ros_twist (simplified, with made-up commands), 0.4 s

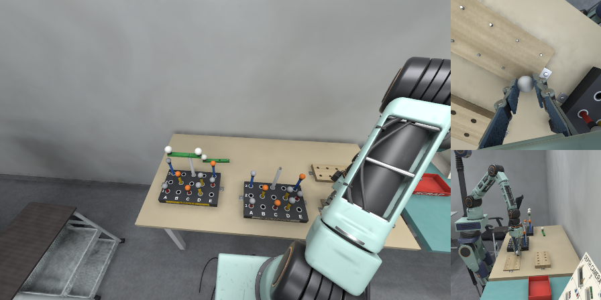R 380 -301 40, 0 0 -100, -70 72 0, 29. Base. Camera -1 140 757, 67 5 -74, 7 -100 0

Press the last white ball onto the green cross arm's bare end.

twist: {linear: {x: 0.002, y: 0.002, z: 0.098}, angular: {x: 0.00, y: 0.00, z: 0.00}}
gripper: {position: 0.000}
cmd_vel: {linear: {x: 0.000, y: 0.000}, angular: {z: 0.000}}
